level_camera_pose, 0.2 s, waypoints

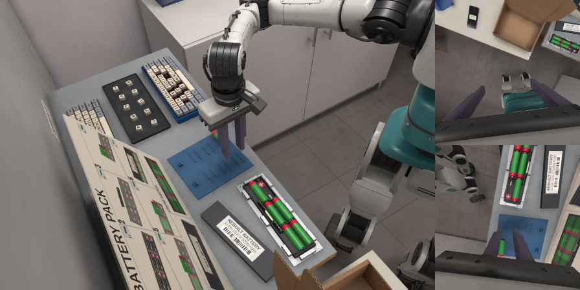R -15 662 535, 0 100 -1, -84 0 -54, 30. L 470 394 268, 0 100 0, -85 0 52, 128. Base. Camera 719, -6 77 64, 100 8 0
R496665384500600499416500446030 L618598317500600500415500552128 B500500500

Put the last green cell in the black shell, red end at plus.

R491666395500600501417500445030
